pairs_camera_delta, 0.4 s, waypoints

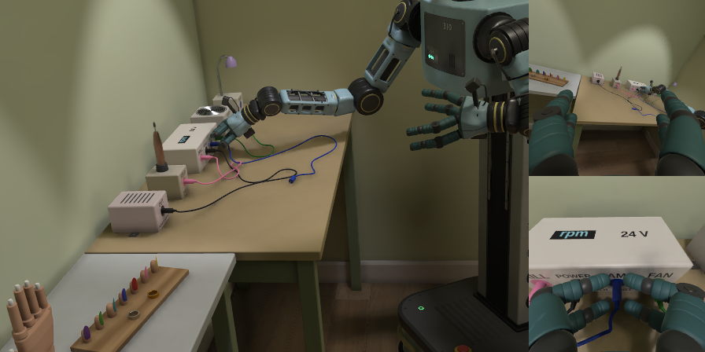R -155 -108 2108, -77 51 38, 19 -39 90, 13, tips 19 -15 110, 19 15 110, -19 17 109, -19 -17 109. L 323 -117 1403, -87 -2 49, 38 -66 65, 112, tips 19 66 131, 19 -66 131, -19 -66 131, -19 66 131. Base. Camera 1528, -11 -92 -38

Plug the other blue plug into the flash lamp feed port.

R: position x=+32 y=-33 z=-20 rotation rx=+0.0 ry=+0.0 rz=+0.1 grip=+22 thumb thumb_x=+0 thumb_y=-11 thumb_z=+0 index index_x=+0 index_y=+10 index_z=+0 middle middle_x=+0 middle_y=+9 middle_z=+1 ring ring_x=+0 ring_y=-9 ring_z=+0 | L: position x=+1 y=+0 z=+0 rotation rx=-0.1 ry=+0.0 rz=+0.0 | base forward=+0 left=+0 turn_left=+0.0
